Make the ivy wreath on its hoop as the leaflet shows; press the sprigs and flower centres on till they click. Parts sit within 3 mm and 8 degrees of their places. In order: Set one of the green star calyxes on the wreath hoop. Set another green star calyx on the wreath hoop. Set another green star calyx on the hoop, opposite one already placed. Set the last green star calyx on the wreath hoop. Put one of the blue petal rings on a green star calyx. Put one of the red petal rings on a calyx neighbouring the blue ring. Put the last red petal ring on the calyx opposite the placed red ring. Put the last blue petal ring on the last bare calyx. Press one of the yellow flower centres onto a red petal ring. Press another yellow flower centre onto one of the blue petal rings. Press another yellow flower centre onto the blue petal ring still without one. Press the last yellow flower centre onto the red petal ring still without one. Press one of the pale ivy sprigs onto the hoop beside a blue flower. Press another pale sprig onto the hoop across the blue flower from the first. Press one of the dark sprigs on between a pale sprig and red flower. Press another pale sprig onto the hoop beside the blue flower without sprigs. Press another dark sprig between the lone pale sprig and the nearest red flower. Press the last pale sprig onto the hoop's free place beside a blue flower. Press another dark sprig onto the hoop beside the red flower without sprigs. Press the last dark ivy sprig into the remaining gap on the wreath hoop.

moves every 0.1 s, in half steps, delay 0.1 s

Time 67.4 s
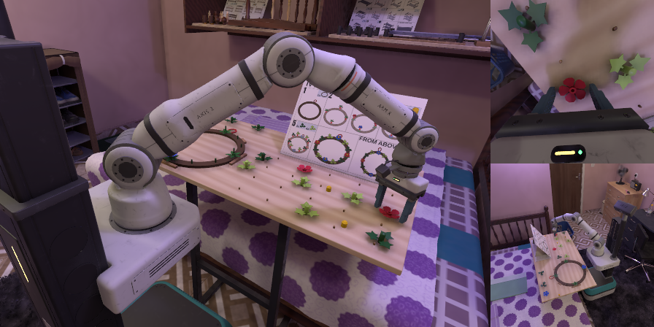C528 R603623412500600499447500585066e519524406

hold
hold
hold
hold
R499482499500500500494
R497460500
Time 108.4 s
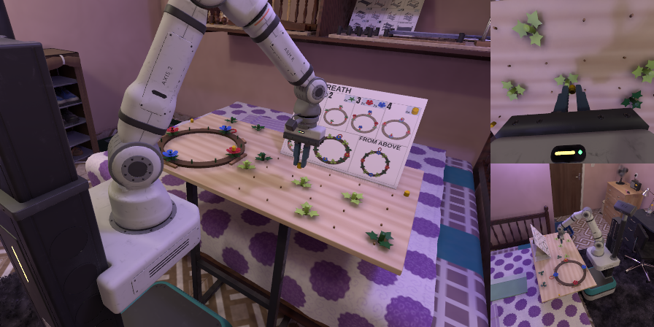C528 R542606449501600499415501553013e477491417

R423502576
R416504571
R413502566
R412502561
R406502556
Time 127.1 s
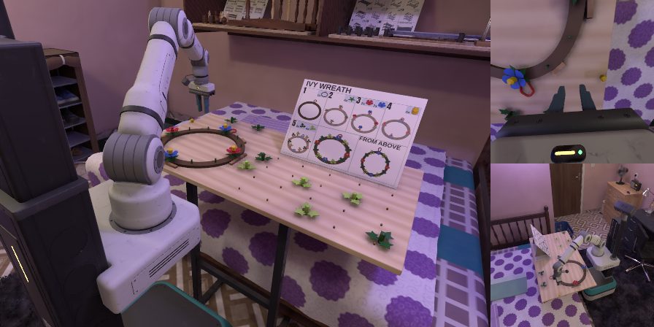C528 R451607568504600505415500553027e444516476

R439512549497500503500
R453516535496500504500
R469520525496500504500
R481520515497500503500
R490516507
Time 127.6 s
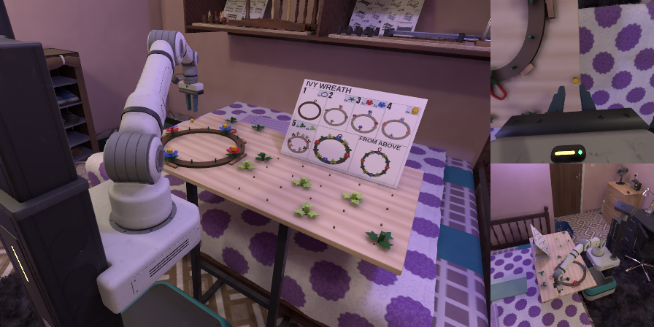C528 R438610579501600500415501553027e438531487

R496512501
hold
R500502500
hold
hold
R500520500
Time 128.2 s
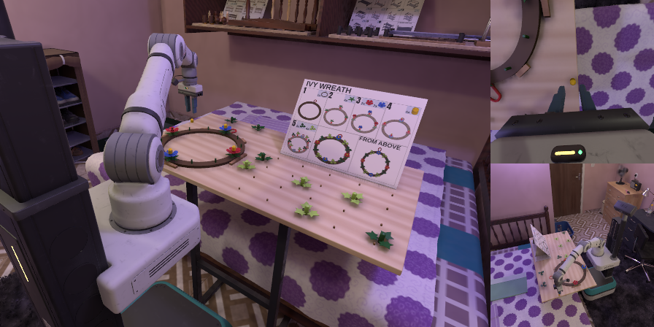C528 R437612580501600500415501553027e437534488

R500538503
R499546504
R499542501
R500532500
R500520500
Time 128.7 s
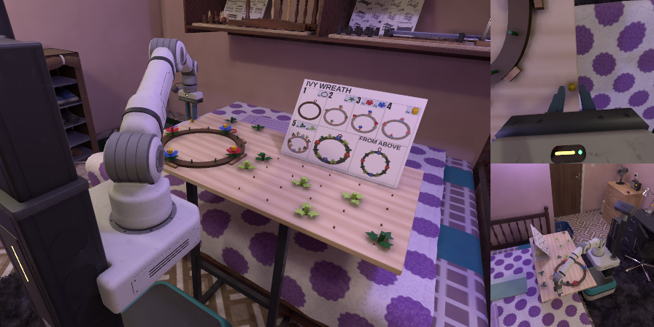C528 R437621580501600500415501553027e437537490

R500510500
hold
hold
R500500500500500500479
hold
R500502500
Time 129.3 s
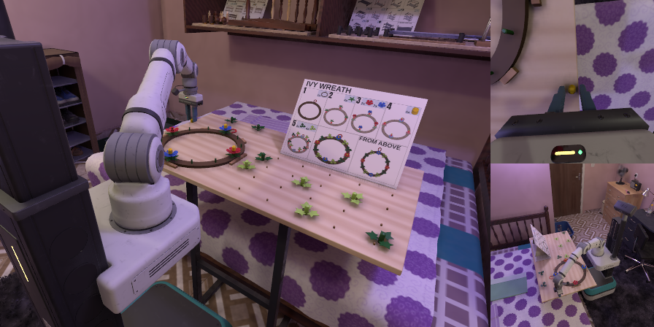C528 R437623580501600500415501553027e437538491

hold
hold
hold
hold
hold
R500482500
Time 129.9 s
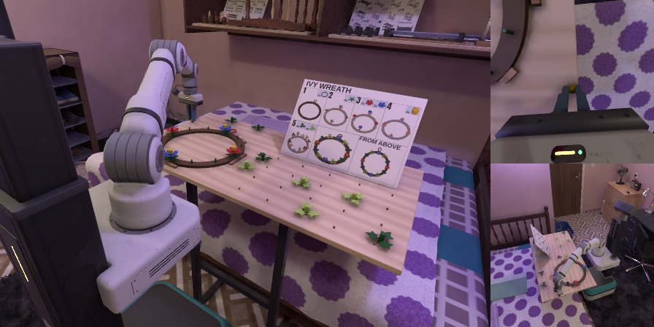C528 R437623580501600500415501553013e437538491

R500460497
R497440491
R494438483
R492448466
R488464450
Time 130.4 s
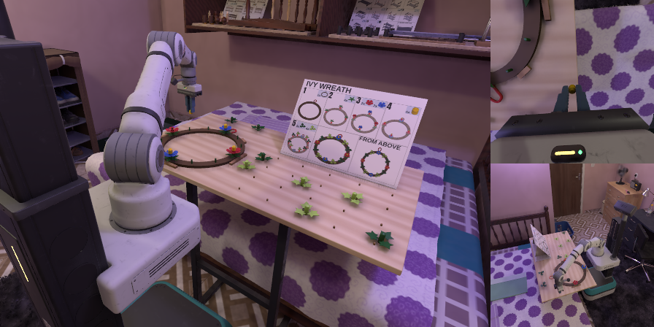C528 R436610578501600500415501553013e437532487

R484482432
R479496419499500501500
R477502411
R474502408
R475502409
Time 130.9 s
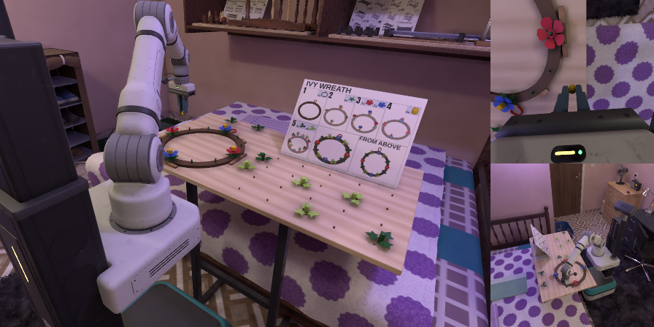C528 R431606557500600500415500553013e435513473

R477502414
R479506422
R482508433
R488510453
R492512469
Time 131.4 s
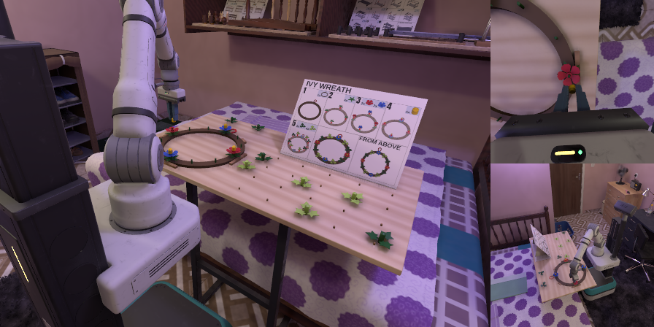C528 R425607537500600500415500553013e432500459

R494512483
R499508493
hold
R500504500
hold
hold
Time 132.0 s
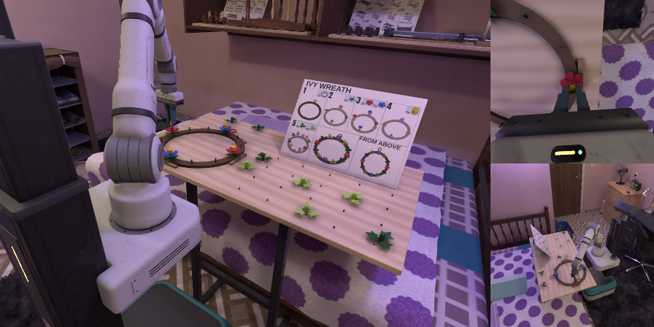C528 R424609533500600500415500553013e432499457

hold
R500510500
R500518500
R500522500
R500520500
R500518500
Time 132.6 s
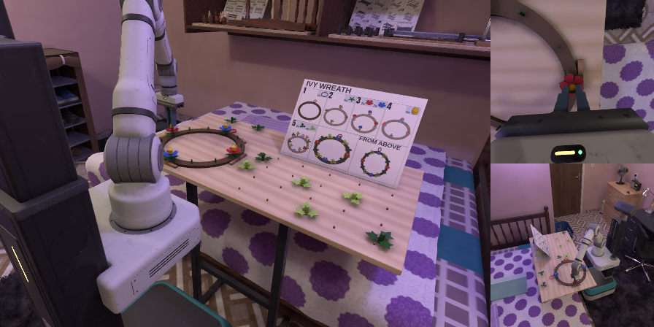C528 R424612533500600500415500553013e432500458

R500518500
R500518500
R500520500
R500514500
R500508500
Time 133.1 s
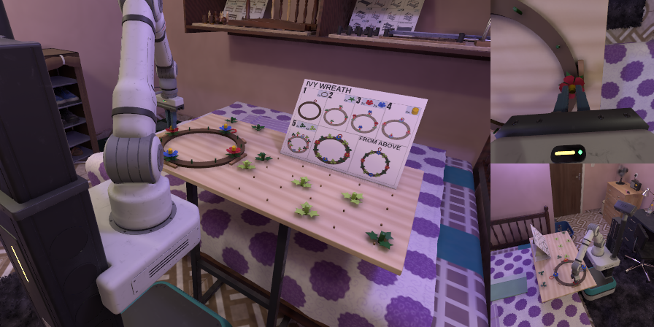C528 R424614533500600500415500553013e432500459

hold
R500506500
hold
hold
R500502500
hold
hold
hold
R500502500500500500514
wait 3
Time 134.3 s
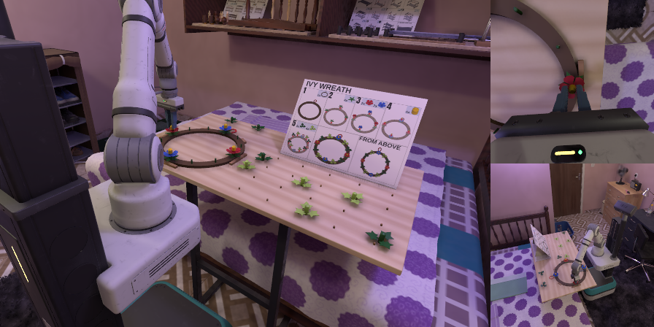C528 R424614533500600500415500553021e432500459

hold
hold
R500494500
R500476500
R501462499
R507460493500498500500
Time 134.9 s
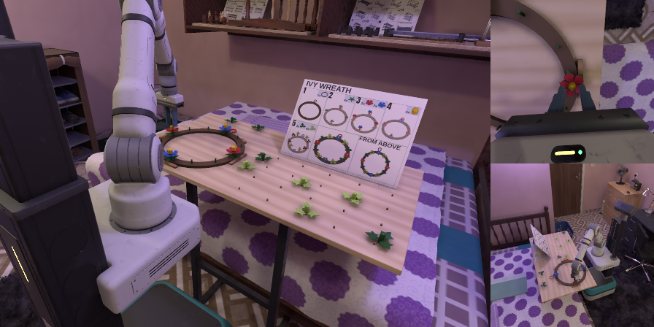C528 R424610533500600500415500553027e432499458

R517470486500496500500
R533486473500494500500
R548500461500492500500
R563506450500492500500
R573506443500492500500
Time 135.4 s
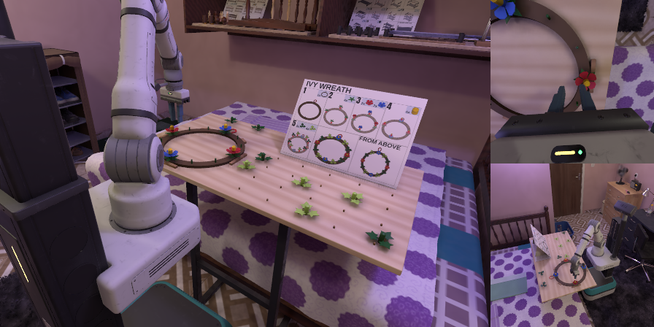C528 R433605527500600500412500548027e435495450

R577506438500490500500
R578506437499490499500
R580506436499492499500
R581504437499492499500
R580504436499492499500
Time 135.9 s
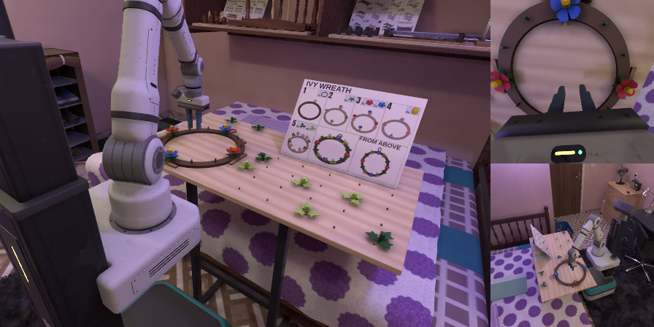C528 R454605510500600500409500541027e443489439

R578506437500492500500
R580506438500492500500
R581506437499492499500
R580506436499492499500
R580506436499492499500
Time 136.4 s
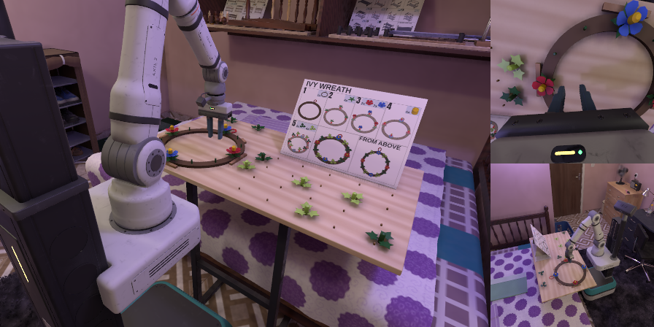C528 R476606493499600500406499534027e449486430

R581504437500492497500
R578504440500492497500
R573506443499492499500
R564508451499490499500
R548512464499490499500
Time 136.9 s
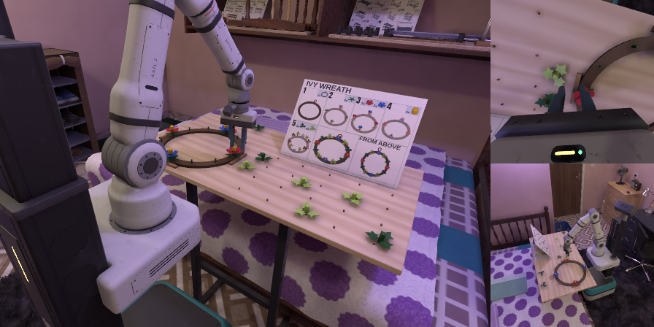C528 R497607476500600501404499526027e455485423

R533516473499492499500
R520516486
R510512493499498499500
R504508499
hold
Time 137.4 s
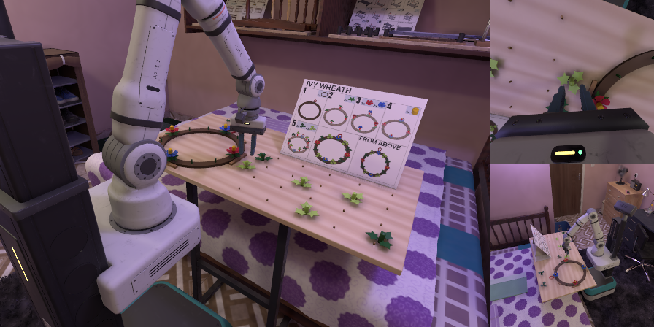C528 R503610471500600500402500521027e459486423

R500504500
hold
hold
R500518500
R500534500
R500540500
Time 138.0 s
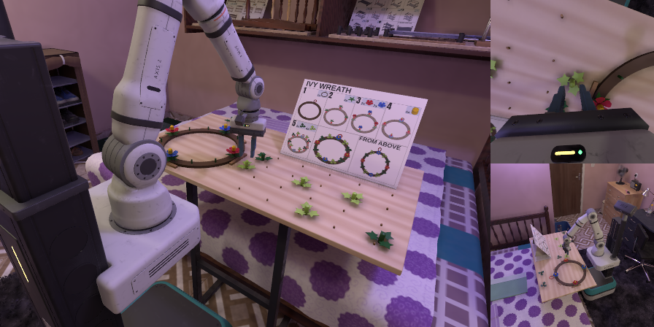C528 R503613471500600500402500521027e459486424

R500538500
R500530500
R500518500
R500508500
hold
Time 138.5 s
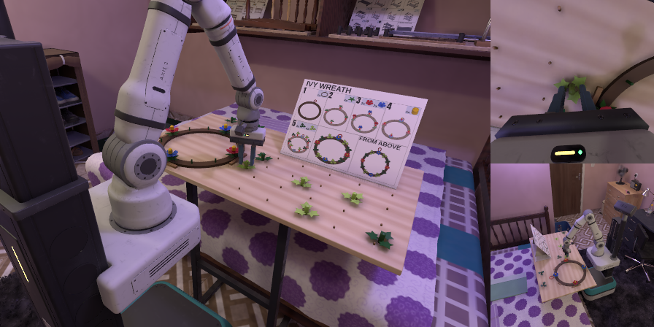C528 R503620471500600500402500521027e464489429

R500504500501500501472
hold
R500502500500500500500
hold
hold
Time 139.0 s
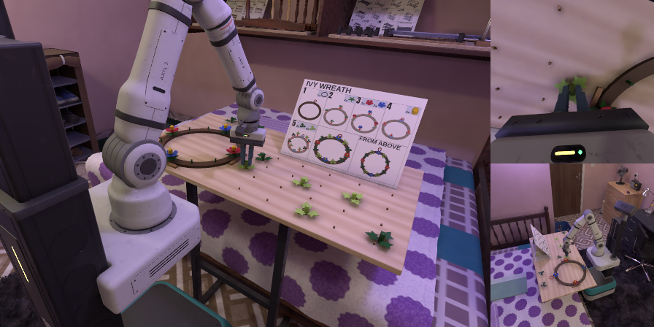C528 R503620471500600500402500521012e464489429

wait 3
R499482499
R499462499
R493446501
R484442504
R466450508
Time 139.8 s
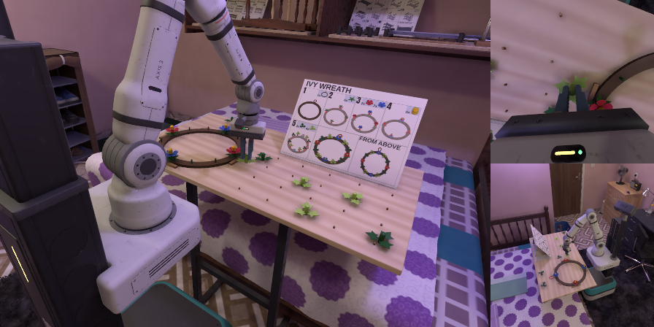C528 R503612471500600500402500521012e460487424

R448466515
R429486522
R416498523
R408502523
R405502526
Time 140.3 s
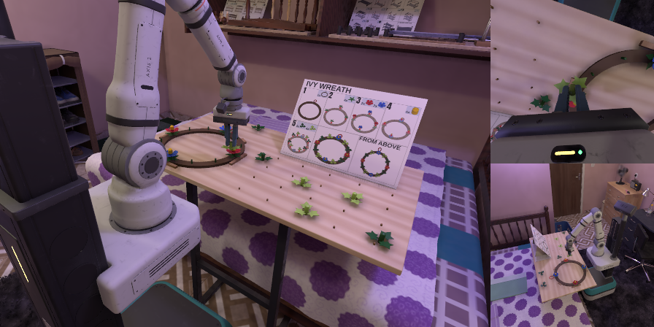C528 R487604475501600500402501521012e449483418

R404504527
R401504527
R401504527501498501500
R404502527
R404502527
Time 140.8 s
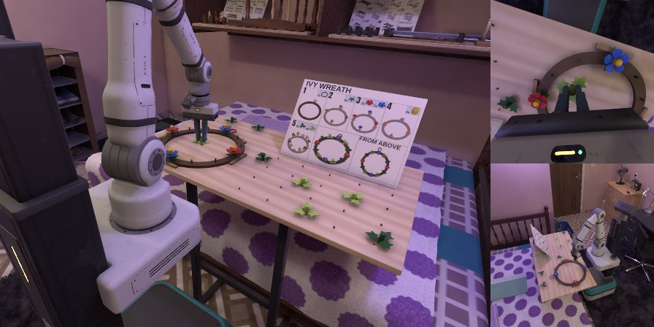C528 R461604482501600500402501521012e442483417

R402504529
R404504527
R408504526
R419506523
R431510521
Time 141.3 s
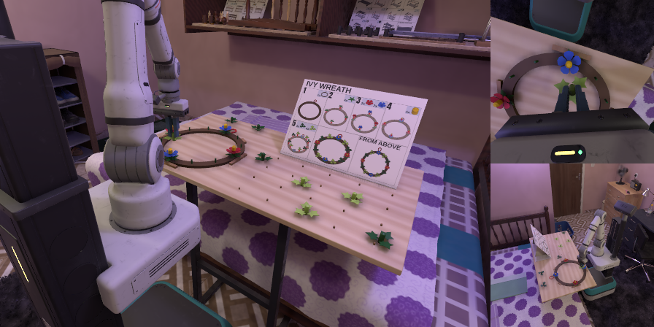C528 R435604489501600500402501520012e436483421

R449514517
R466516511
R483514506
R491510503
R499508501
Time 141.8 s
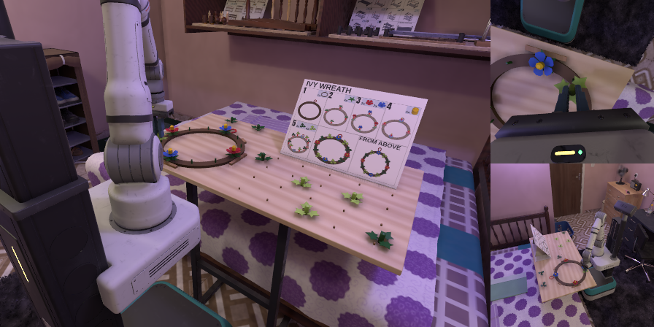C528 R422607493501600500402500520012e433485426

hold
R500504500
hold
hold
hold
R500516500
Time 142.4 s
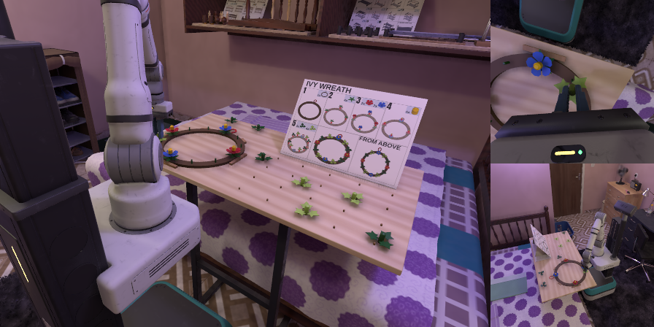C528 R422607493500600500402500520012e433485427

R499528499
R500528500
R500522500
R500520500
R499522501
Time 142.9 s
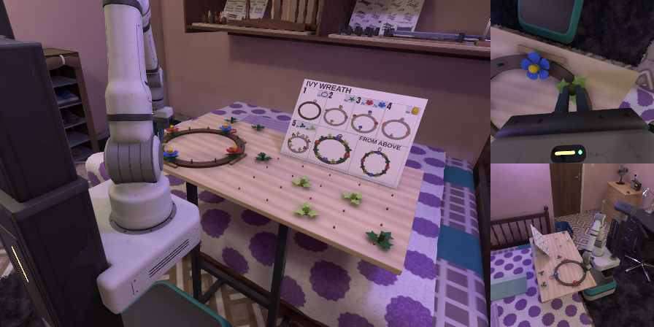C528 R422613493500600500402500520012e432486431

R500524500
R500526500
R500526500
R500526500
R500532500
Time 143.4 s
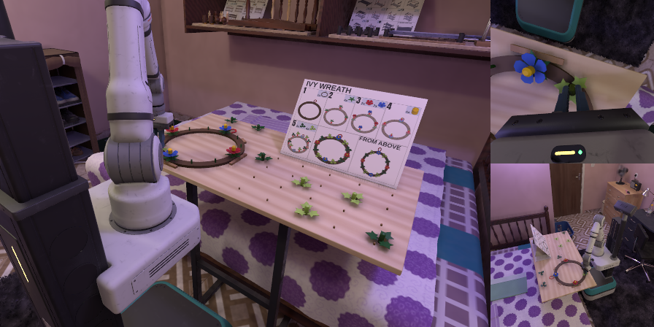C528 R422617493500600501402500520012e431488435

R500534500
R500518500
R500506500
R499504499
hold
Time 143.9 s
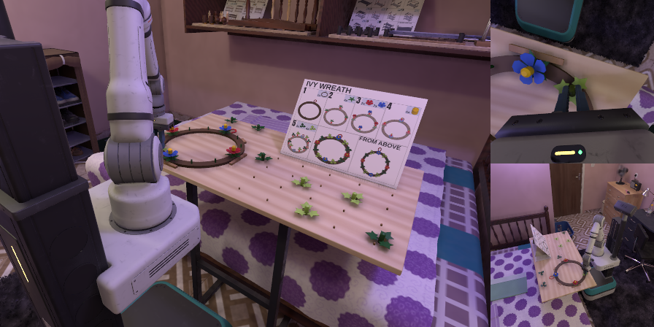C528 R422618493500600501402500520012e431488436

hold
R500504500499500501514
hold
hold
hold
R500504500
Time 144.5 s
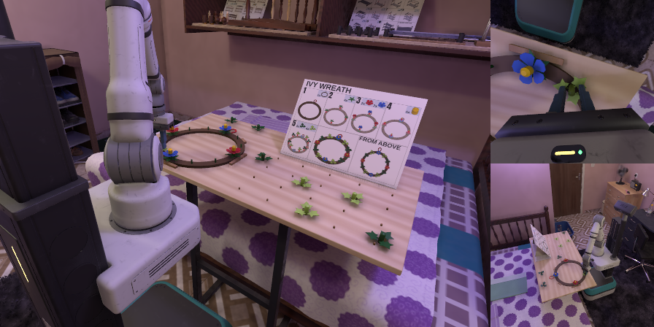C528 R422618493500600500402500520025e431488436

R501484499
R501462499
R506452494
R513460490
R531478480500502500500
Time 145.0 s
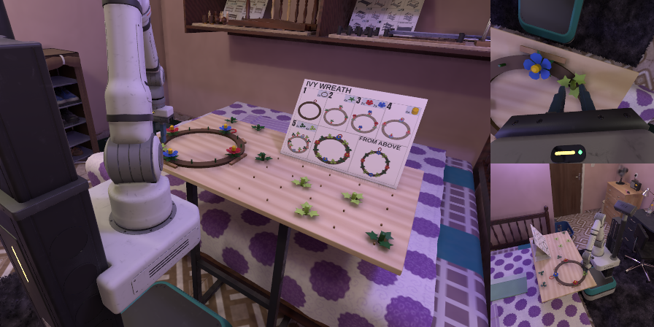C528 R423610492500600500402500520026e432486430

R550494468500504500500
R567502454
R578502446499504499500
R587502440
R592502437500504497500
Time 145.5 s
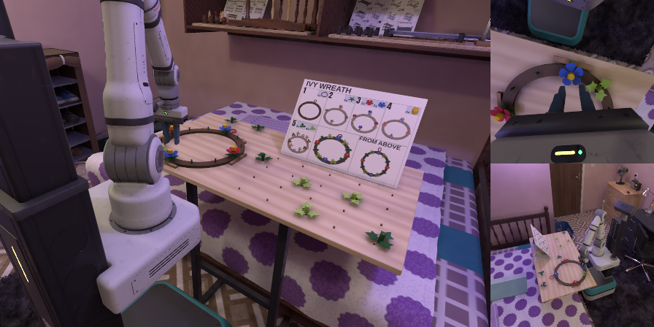C528 R439608481500600500403500523026e437483419

R595504437
R595504437499504499500
R594502436499504499500
R594502436
R594502436499502499500
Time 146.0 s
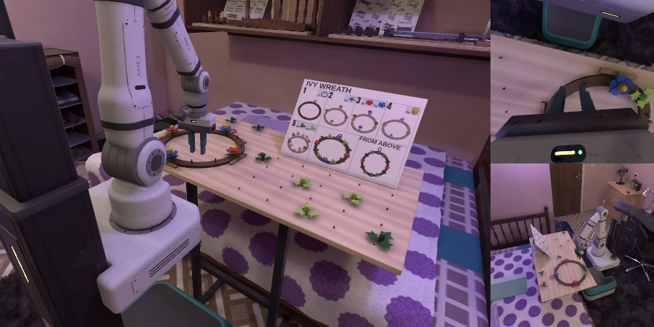C528 R465608464499600500404499526026e440481407

R595502437499504499500
R595502437
R595502437499504496500
R595502437497504497500
R597502436499504499500
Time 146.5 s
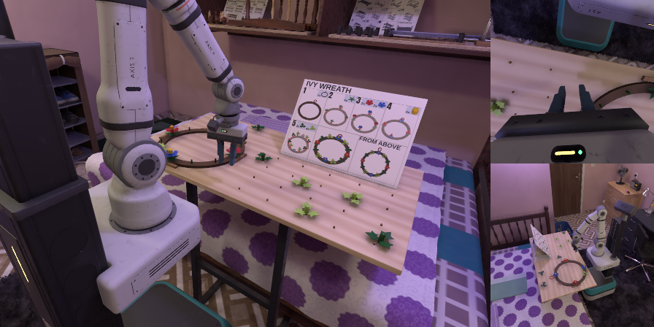C528 R490607447500600501405499530026e443481405

R597502436
R597502436499504499500
R598502437497504497500
R598502437
R597502436499502499500
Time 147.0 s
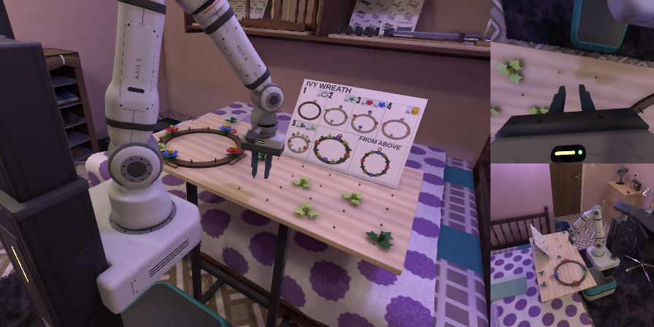C528 R516607430500600501405499533026e454483407

R595502437499504499500
R590502440499504499500
R581502446499504499500
R565506458
R548512469499502499500
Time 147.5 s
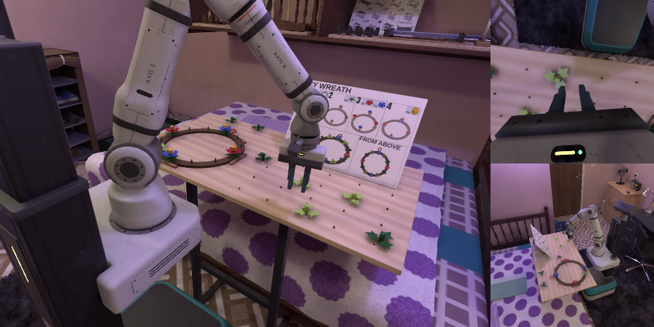C528 R539607414500600501407499536026e470487405

R531514480499502499500
R517514489499502499500
R507510496
R503506500
hold
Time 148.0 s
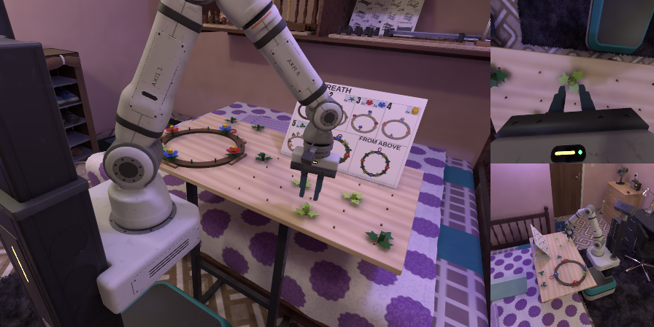C528 R545610410500600500407500537026e477489404

hold
hold
R500520500
R500536500
R503544500
R500540500
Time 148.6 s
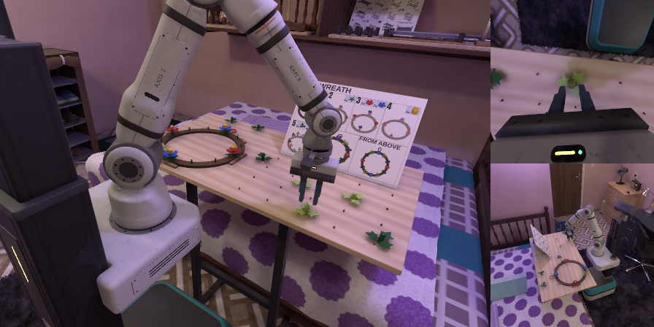C528 R545615410500600500407500537026e479490404

R500530500
R500518500
R500510500
hold
hold
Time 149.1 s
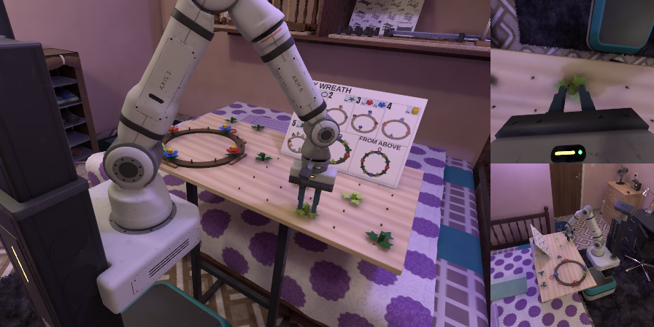C528 R545620410500600500407500537026e484493404

R500502500500500500474
hold
hold
hold
hold
hold
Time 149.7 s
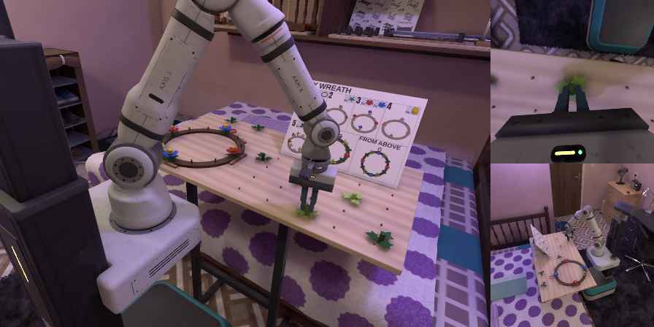C528 R545620410500600500407500537011e484493404

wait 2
R500482500
R499460501
R493444504
R486440508
R470450518
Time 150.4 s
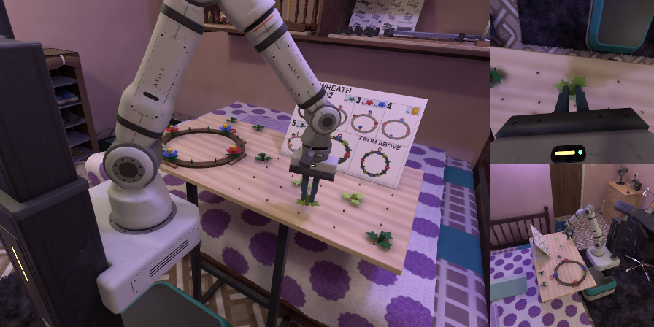C528 R544611411501600500407500537011e478490404

R453466532500498500500
R439484543500496500500
R426498550
R419504554501498501500
R416504557501498501500
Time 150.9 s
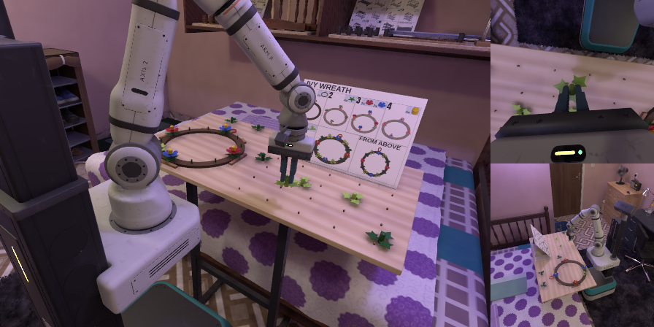C528 R529604422501600500406501535011e463484405

R415502559501496501500
R415502559
R416504557501498501500
R416504557501498501500
R415502559501498501500
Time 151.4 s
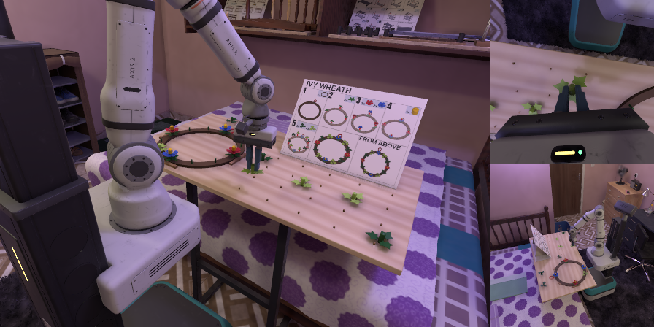C528 R506604437501600500406501533011e448482405

R415502559501496501500
R416504560
R416504560
R415502559501498501500
R415502559501496501500
